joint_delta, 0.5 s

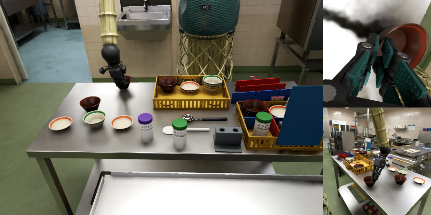R joints 121 25 4 98 -35 -50 -87, 638 -415 61, -40 -6 -91, -90 -15 41, 8. Torso joints 756. Base. Camera 1757 103 697, -80 -21 -56, -22 97 -4

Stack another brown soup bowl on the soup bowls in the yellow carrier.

R574465527556522473545492 T498 B500500500
